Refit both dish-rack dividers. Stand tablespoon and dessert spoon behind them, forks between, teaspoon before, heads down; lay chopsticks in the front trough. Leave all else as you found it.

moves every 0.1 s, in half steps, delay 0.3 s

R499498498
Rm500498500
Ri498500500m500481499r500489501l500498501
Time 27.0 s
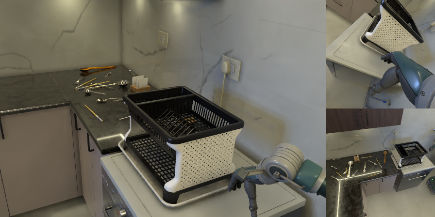C524 R567649428500600500466500594096t515488623i521606624m504606625r487607622l472604602e639620355

Ri496500500m500456485r500458494l502476507
Ri495500500m502445462r502437467l506446496
Rm502459456r503449447l507439468
Ri498500500m502482469r502476456l505461455
Rr501496479l501488464
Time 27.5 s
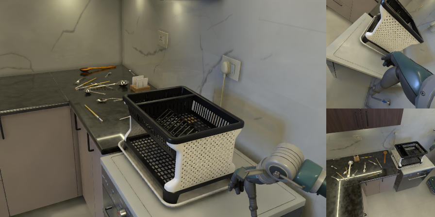C524 R567649428500600500466500594086t515488623i518605624m504573618r487577620l473589608e639620355

Rm500499494l500500486
Rm500500495r500500498l501500497
R499496498r500501496l501501497
R499490498r500500498l501500498e502496500
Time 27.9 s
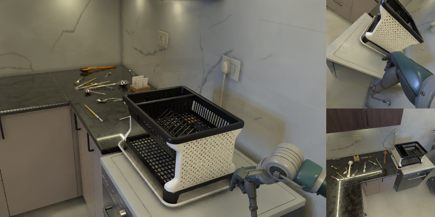C524 R567649428500600500466500594072t515488623i516605624m506544579r490539570l478538564e639620355

R499480498r500500498l500500498e504486501
R499472498r500501499l500500499e504476501
R499464498r500501499e504468501
R499456498l500501499e502462499
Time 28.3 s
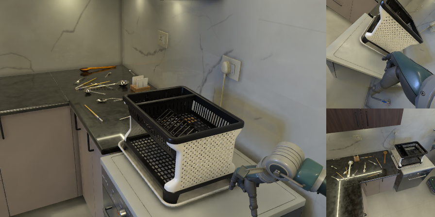C524 R567647428500600500466500594072t515488623i516605624m506544574r490539567l479538561e639619355

R499448496e500458498
R499448496e500458498
R499452498e502460500
R499456498e502462500
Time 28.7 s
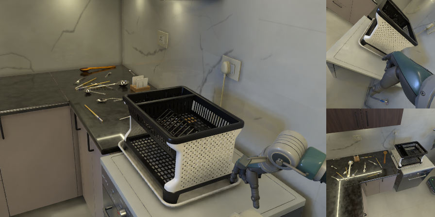C524 R567639428500600500466500594072t515488623i516605624m506544574r490540566l479539560e639612355

R499458498e502464500
R499460498e502466500
R499462498e504466501
R499458498e504464501
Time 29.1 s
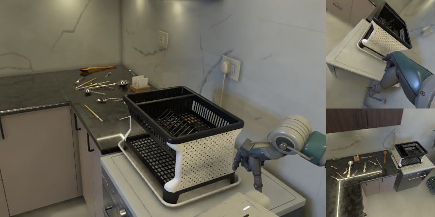C524 R567629428500600500466500594072t515488623i516605624m506544574r490540566l479539560e638602354

R497458497e504462501
R497458497e502462500
R499460498e502464500
R499460498e504466499
